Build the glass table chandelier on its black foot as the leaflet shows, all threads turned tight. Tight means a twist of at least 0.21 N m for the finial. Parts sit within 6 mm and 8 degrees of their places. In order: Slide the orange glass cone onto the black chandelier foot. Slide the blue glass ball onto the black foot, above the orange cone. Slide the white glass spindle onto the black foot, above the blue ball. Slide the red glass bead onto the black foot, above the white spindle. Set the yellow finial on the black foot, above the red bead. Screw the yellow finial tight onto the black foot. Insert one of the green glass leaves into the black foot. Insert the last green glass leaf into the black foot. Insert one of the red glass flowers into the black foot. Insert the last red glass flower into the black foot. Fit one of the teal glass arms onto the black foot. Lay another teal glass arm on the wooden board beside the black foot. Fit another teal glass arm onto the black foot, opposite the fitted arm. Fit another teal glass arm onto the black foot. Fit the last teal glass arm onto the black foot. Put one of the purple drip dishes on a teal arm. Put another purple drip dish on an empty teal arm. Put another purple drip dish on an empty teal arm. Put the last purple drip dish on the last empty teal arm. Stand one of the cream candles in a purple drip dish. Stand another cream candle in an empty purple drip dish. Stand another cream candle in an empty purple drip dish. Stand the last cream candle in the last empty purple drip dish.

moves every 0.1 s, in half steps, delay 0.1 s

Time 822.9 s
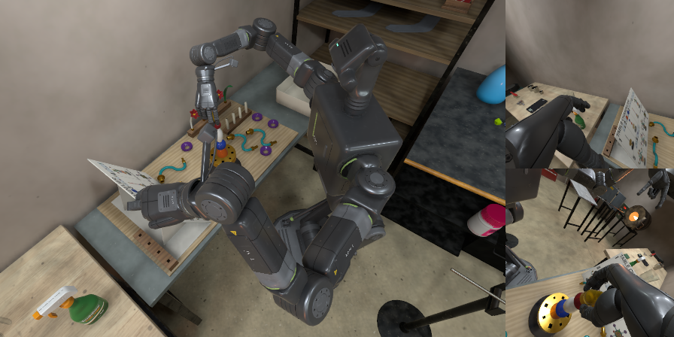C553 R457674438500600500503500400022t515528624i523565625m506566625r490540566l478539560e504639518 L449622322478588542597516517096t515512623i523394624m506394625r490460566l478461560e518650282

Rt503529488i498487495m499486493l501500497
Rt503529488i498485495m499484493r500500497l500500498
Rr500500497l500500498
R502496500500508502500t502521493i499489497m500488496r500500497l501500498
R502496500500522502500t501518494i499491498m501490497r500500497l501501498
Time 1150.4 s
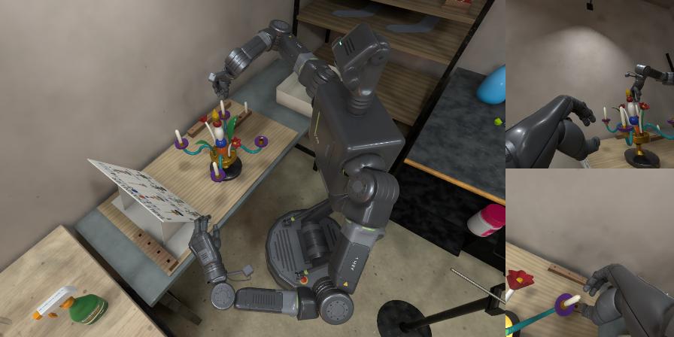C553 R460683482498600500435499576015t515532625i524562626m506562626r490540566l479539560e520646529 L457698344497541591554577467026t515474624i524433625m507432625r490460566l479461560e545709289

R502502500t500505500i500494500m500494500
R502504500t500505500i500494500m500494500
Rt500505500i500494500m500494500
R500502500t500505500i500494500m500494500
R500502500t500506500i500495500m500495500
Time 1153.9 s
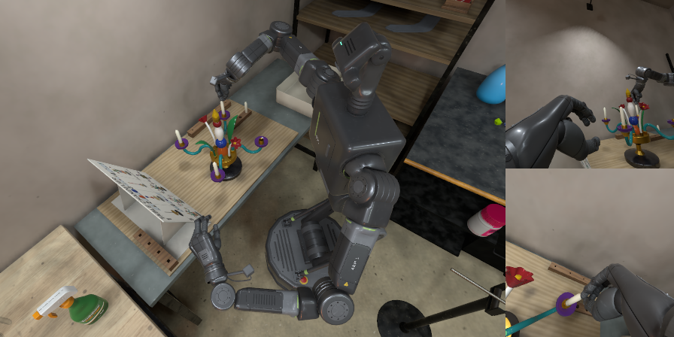C553 R460686483497600500435498576000t514543622i524549625m505550625r490541560l478540555e521647529 L457698344497541591554577467026t515474624i524433625m507432625r490460566l479461560e545709289

R502508494
R504508498
R502508500
hold
hold
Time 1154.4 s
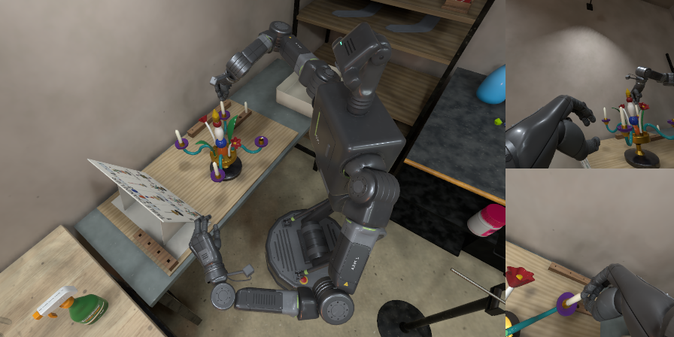C553 R460686482497600500435498576000t514543622i524549625m505550625r490541560l478540555e521647529 L457698344497541591554577467026t515474624i524433625m507432625r490460566l479461560e545709289

hold
R500504500t500499500i501504501m499502500r500500501
R500498500t500491501i502511502m500509501r500500502l500500502
R500492500t500482501i502518502m500517501r500501503l500500503
R500486500498498500500t500482501i502518501m501517500r500501503
R500476502498496502500t500488501i500513500r500500502
R502470506494490506500i498506499m501505500r500500502l500500501
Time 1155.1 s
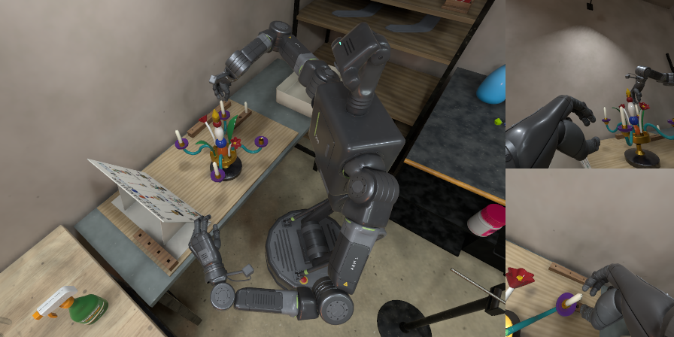C553 R460683483497600499434499575031t514523624i526570626m505569625r490542564l478540558e521647529 L457698344497541591554577467026t515474624i524433625m507432625r490460566l479461560e545709289

R501478516481472515500r500499501
R499492526471452525500t501500500i499500499r500499501
R500504534463442528500t500501500r500499501l500499501
R502514530457440526500i500499500
R503522520453440520500t500501501i499499500m500499500l501499501e622542508
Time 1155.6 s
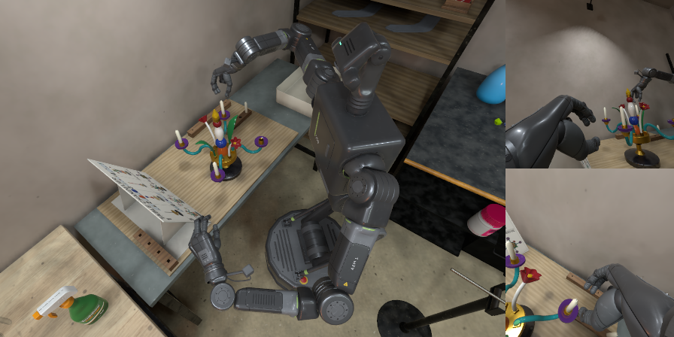C553 R460683488487593465408502539032t515523624i524570625m506570626r490541566l478539559e550656537 L457698344497541591554577467026t515474624i524433625m507432625r490460566l479461560e545709289

R499526512455444516500e582534500
R498516506471464513500e544520498
R496504502488486507500e516506499
hold
hold
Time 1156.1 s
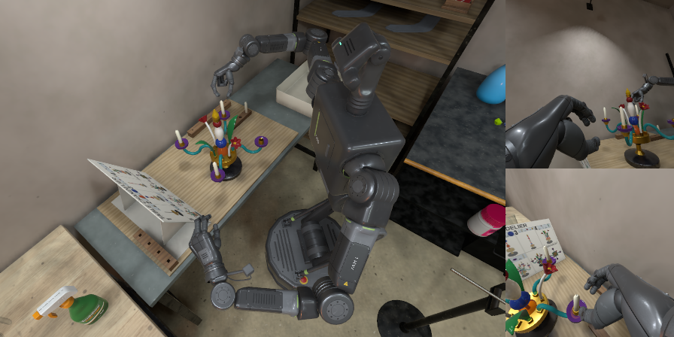C553 R459686488490585447402500518031t515524625i524570625m506569626r490540566l479539559e561660537 L457698344497541591554577467026t515474624i524433625m507432625r490460566l479461560e545709289

hold
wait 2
R500500498
R500502496
R497518486500500496500
R493532476498500494500
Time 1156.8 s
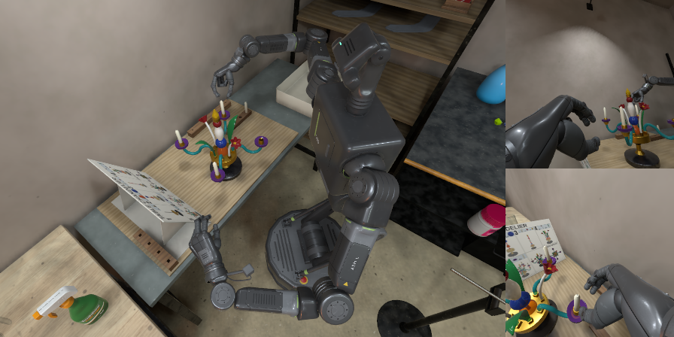C553 R459688487492585447402502518031t515524625i524570625m506569626r490540566l479539559e560660537 L457698344497541591554577467026t515474624i524433625m507432625r490460566l479461560e545709289

R493538474
R495534478
R497524482
R499516486
hold
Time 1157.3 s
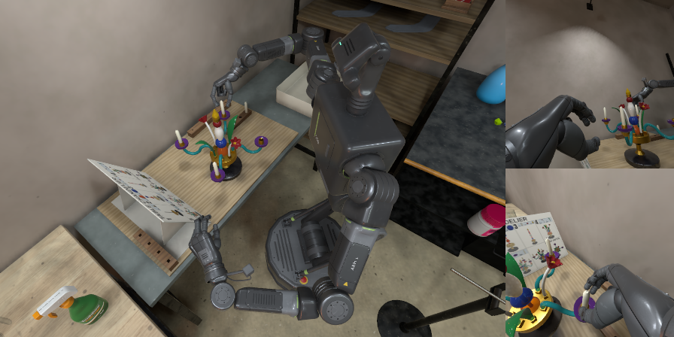C553 R458695482493584447402503518031t515524625i524570625m506569626r490540566l479539559e557659537 L457698344497541591554577467026t515474624i524433625m507432625r490460566l479461560e545709289

hold
hold
Rt500506500i500495500m500495500
hold
Rt500506500i500495500m500494500
Rt500505500i500495500m500494500
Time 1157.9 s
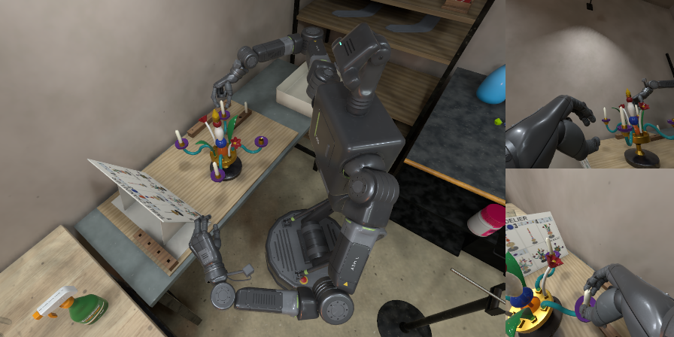C553 R458695482493584447402503518020t515529625i524565625m506564626r490540566l479539559e557659537 L457698344497541591554577467026t515474624i524433625m507432625r490460566l479461560e545709289

Rt500505500i500495500m500494500
Rt500505500i500495500m500494500
Rt500506500i500495500m500494500
Rt500501499i500495500m500499499
Ri500495500
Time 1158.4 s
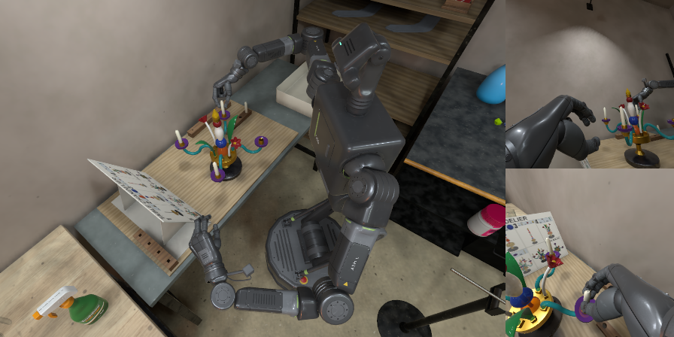C553 R458695482492584447402503519009t515534625i524558626m506558626r490540566l479539559e557659537 L457698344497541591554577467026t515474624i524433625m507432625r490460566l479461560e545709289

Rt500505499i500499500m500497499
Rt501513497i499497498m500493498r500500499l500500499
Rt502518495i499494497m500491497r500500497l500500497
Rt502517494l501500497
Ri498493497m499491496r500500497
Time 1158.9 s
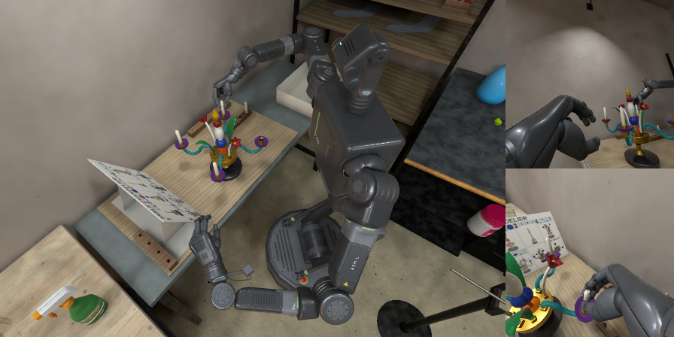C553 R458695482493584447402503518006t515536625i524557625m507558626r490540563l479539557e557659537 L457698344497541591554577467026t515474624i524433625m507432625r490460566l479461560e545709289

Rt501517494r500500497l501501498
Rm499490495l500500498
Rt502517494i499492497r500500497l500500498
Rr500500497l500500498
Rt502518494l500501498
Rr500501498l500501498
R498498498t502519493
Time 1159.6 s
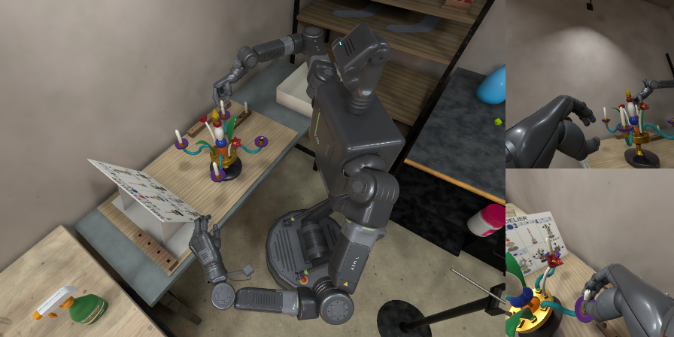C553 R458695482493584447402503518006t515536625i524556625m506558626r491541558l479540553e557659537 L457698344497541591554577467026t515474624i524433625m507432625r490460566l479461560e545709289

Ri498492497m500489495r499501498l500501499
Rl500501499
hold
Rt502520493i498491497r500502499
R500500496t502521492
R502502494506500500500m499488495
R503504490512500501500
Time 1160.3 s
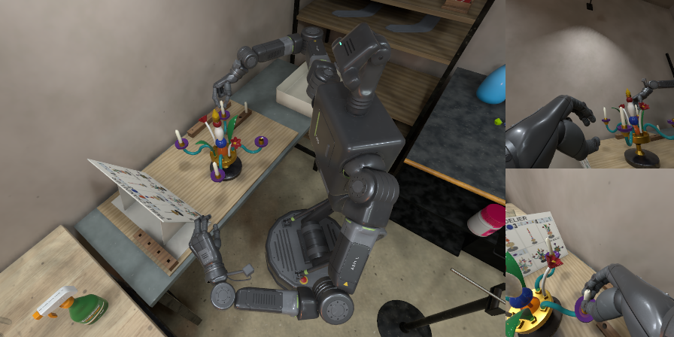C553 R458696482492585448402502519006t515536625i524556625m506557626r490543556l478541551e557659537 L457698344497541591554577467026t515474624i524433625m507432625r490460566l479461560e545709289

R503504488514500501500
R501504488514500499500
R501504488512500499500
R501504490508500498500
hold
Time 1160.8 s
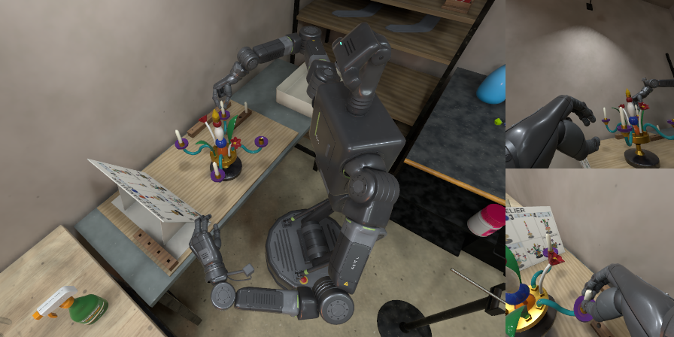C553 R458696481491590457402500519005t515537624i524555625m506558626r490543556l478541551e554658537 L457698344497541591554577467026t515474624i524433625m507432625r490460566l479461560e545709289

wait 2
Rt501510497i499496499m500493498
Rt501500500i500499500m500499500
Rt500499500i500501500m500501500
Rt500499500i500502500m500502500
Rt500499500i500503500m500502500
R500500496t500498500i500503500m500502500
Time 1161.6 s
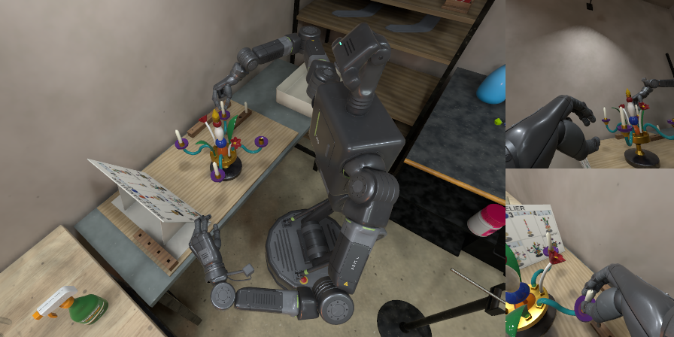C553 R458696480492590458402500519010t515534625i524558625m506561626r490543556l478541551e554658537 L457698344497541591554577467026t515474624i524433625m507432625r490460566l479461560e545709289

Rt500492500i500509500m500508499r500498504l500500502
Rt500490499i500511500m500511498r500499503l500499503
Rt500492500m500508499r500498507l501497504
Rt500496500m500502500l501498505
Ri499502500r500500504l500500503
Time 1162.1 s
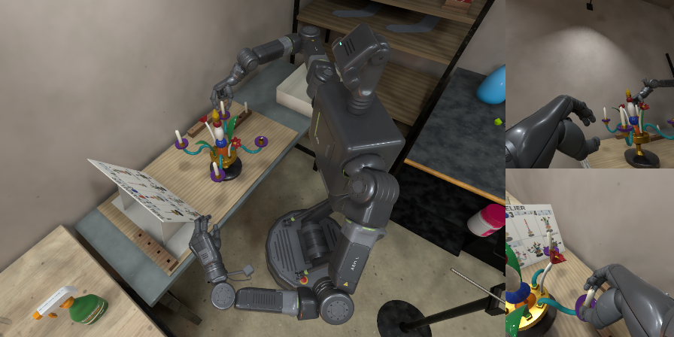C553 R458697480492590458402500519031t515524625i524569625m506570625r490541563l479539557e554658537 L457698344497541591554577467026t515474624i524433625m507432625r490460566l479461560e545709289

Rr500500502l500500503
Rr500500502
hold
Rr500500502l500500501
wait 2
R500500502
R501504510
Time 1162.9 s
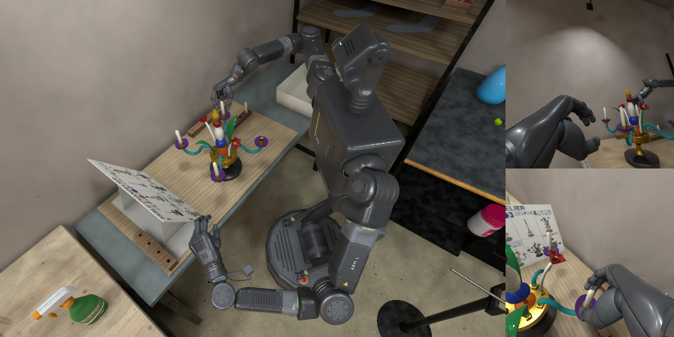C553 R458697481492590458402500519031t515524625i523570625m506570625r490541566l478539559e554658537 L457698344497541591554577467026t515474624i524433625m507432625r490460566l479461560e545709289

R505510520
R500518532
R492530544502498500500
R484538547e504506498
R480540545502498502500
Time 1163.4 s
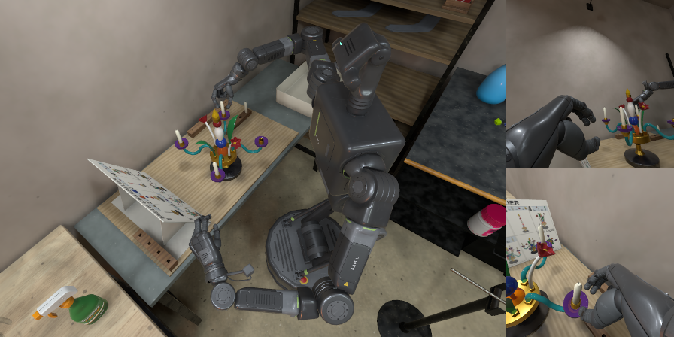C553 R457703490493591458402500518031t515524625i523570625m506569625r490541566l478539559e557658537 L457698344497541591554577467026t515474624i524433625m507432625r490460566l479461560e545709289

R480532529502498502500
R486524505
R493512488502500500500
R497504484
R499498486
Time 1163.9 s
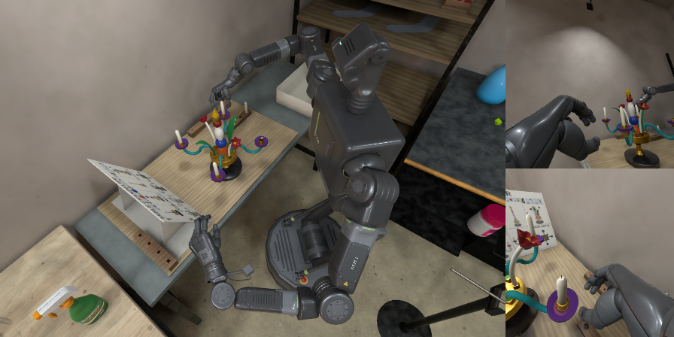C553 R454709492492591459401499517031t515524625i523570625m506569625r490541566l478539559e554658537 L457698344497541591554577467026t515474624i524433625m507432625r490460566l479461560e545709289

R499498490
R500498492
hold
R500496498
R500496504
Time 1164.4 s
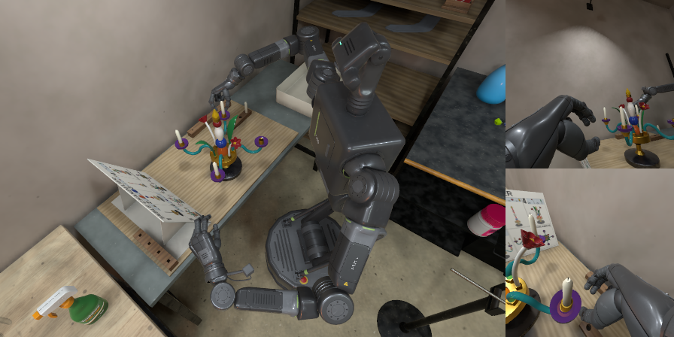C553 R454709491492591459402499517031t514524625i523570625m506569625r490541566l478539559e554658537 L457698344497541591554577467026t515474624i524433625m507432625r490460566l479461560e545709289

R502498504t501500500
hold
R500498500
hold
hold
R502498502
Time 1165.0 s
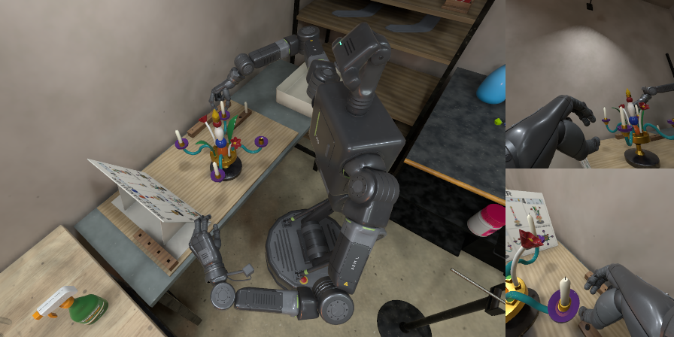C553 R454708492492591459401499517031t515524625i523570625m506569625r490541566l478539559e554658537 L457698344497541591554577467026t515474624i524433625m507432625r490460566l479461560e545709289

R502496508
R505490522
R508486536502496500500
R515484553506480498500
R523486565512462499500
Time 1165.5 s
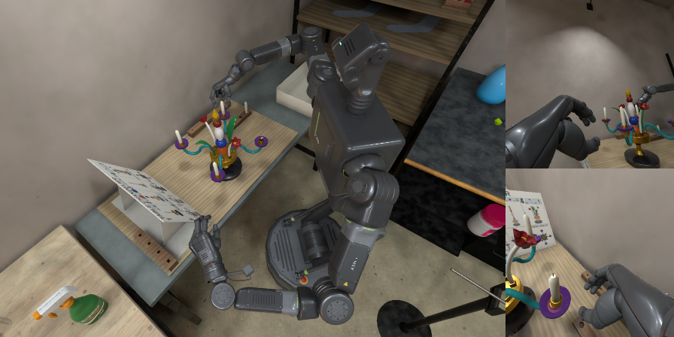C553 R456706501496592462400500508031t515524625i523570625m506569625r490541566l478539559e558658537 L457698344497541591554577467026t515474624i524433625m507432625r490460566l479461560e545709289

R535500566518444501500e514510499
R547516562524432503500e512514499
R557530559526424505500e510512499
R563538555526422509500e512508499
R563548551523420513500e510508499
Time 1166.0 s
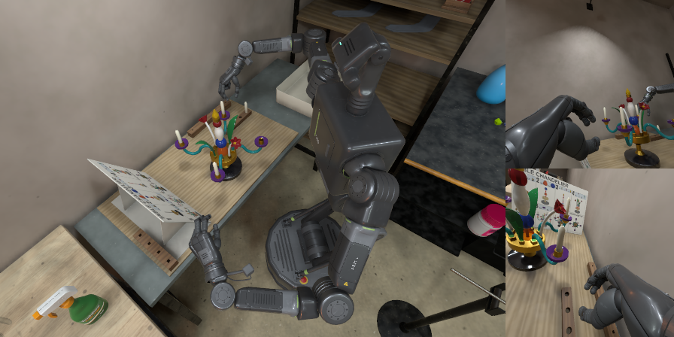C553 R468712516509598481411499455031t515524625i523570625m506569625r490541566l478539559e561661537 L457698344497541591554577467026t515474624i524433625m507432625r490460566l479461560e545709289

R561554551523420515500e510508499
R554556545519424519500e506510498
R546556536515432519500
R529536522509456512500
hold
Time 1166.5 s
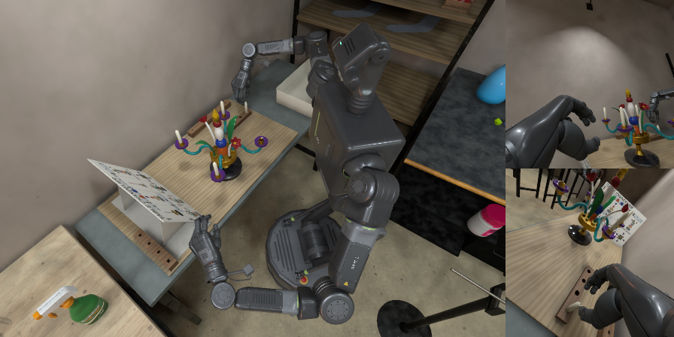C553 R481725528500600499452499412031t515524625i523570625m506569625r490541566l478539559e563663537 L457698344497541591554577467026t515474624i524433625m507432625r490460566l479461560e545709289

R500500498502496500500
hold
R500498498
hold
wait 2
R500528498
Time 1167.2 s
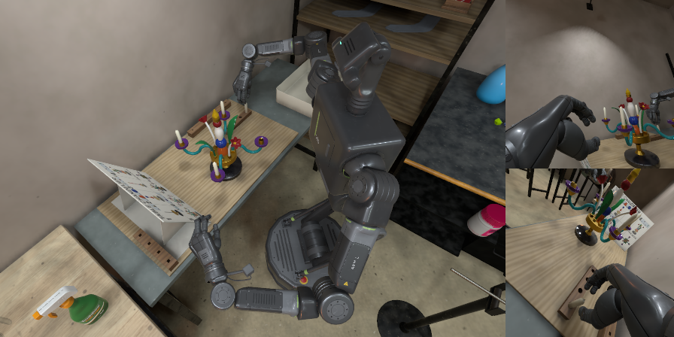C553 R481726528500600500454500411031t515524625i523570625m506569625r490541566l478539559e563663537 L457698344497541591554577467026t515474624i524433625m507432625r490460566l479461560e545709289

R500556500502500500500
R500558500
R498538500
R498516498
R500502498
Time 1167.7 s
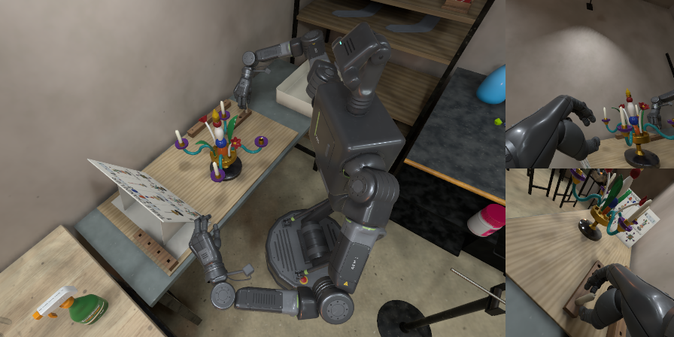C553 R481737528500600500454500411031t515524625i523570625m506569625r490541566l478539559e559662537 L457698344497541591554577467026t515474624i524433625m507432625r490460566l479461560e545709289

hold
hold
R500498498
Rt500506500i500496500m501495500
hold
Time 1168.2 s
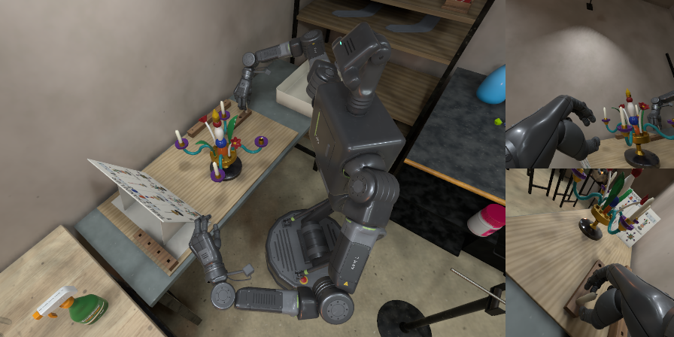C553 R481737528500600500454500411026t515527625i523568625m506567625r490541566l478539559e559662537 L457698344497541591554577467026t515474624i524433625m507432625r490460566l479461560e545709289

Ri500496500m500495500
Rt500505500i500496500m500495500
Rt500504500i500496500m500495500
Rt500505500i500495500m500495500
Rt500505500i500495500m500495500
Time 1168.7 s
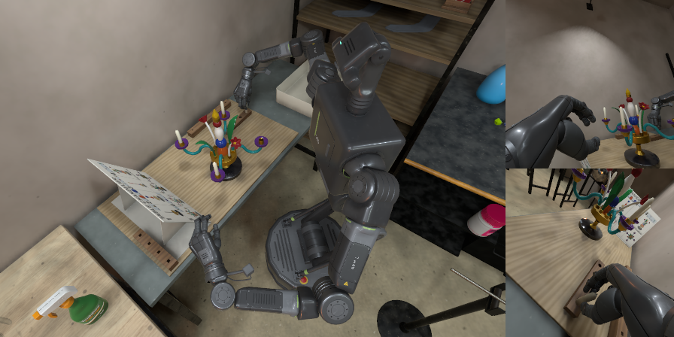C553 R481737528500600500454500411013t515533625i523562625m506560625r490541566l478539559e559662537 L457698344497541591554577467026t515474624i524433625m507432625r490460566l479461560e545709289

Rt500505500i500495500m500495500
Rt499500500i500495500m500499500
Rt500500499i500495500
Rt500504499i500499500m500497499
Rt501512497i499498499m500494498r500500498l501500499
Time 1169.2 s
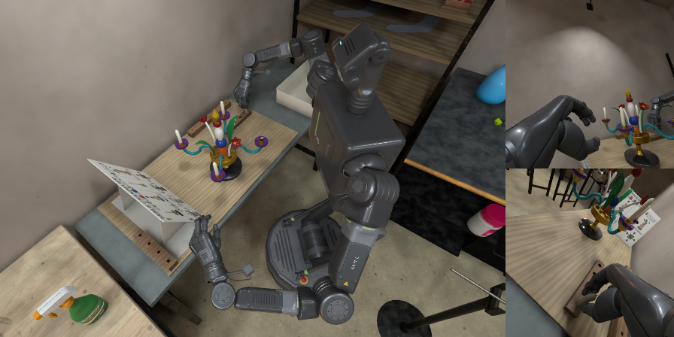C553 R481737528500600500454500411008t515534625i524557626m507558626r490541566l478539559e559662537 L457698344497541591554577467026t515474624i524433625m507432625r490460566l479461560e545709289

Rt502518494i499495497m499492496r500500497l501500497
Ri499494497m499492496
Ri499493497m499491496r500500497l501500497
Rr500500497
Rt500515495r500500497l501501498
